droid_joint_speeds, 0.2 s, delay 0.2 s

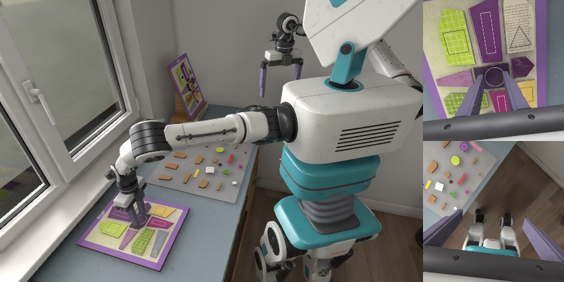R joints 117 6 -85 87 -63 98 -95, 370 40 1151, 0 0 -100, 0 -100 0, 128. L joints 51 109 -100 88 -70 44 29, 158 668 796, 0 0 -100, 87 -49 0, 39. Torso joints 390. Base. Camera -491 485 1590, 80 -14 -59, -21 -98 -4

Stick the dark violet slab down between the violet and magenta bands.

[0.00, 0.00, 0.00, 0.00, 0.00, 0.00, 0.00, 0.00, 0.00, 0.00, 0.00, -0.01, 0.01, 0.00, -0.02, 1.00, 0.000, 0.000, 0.000, 0.00]
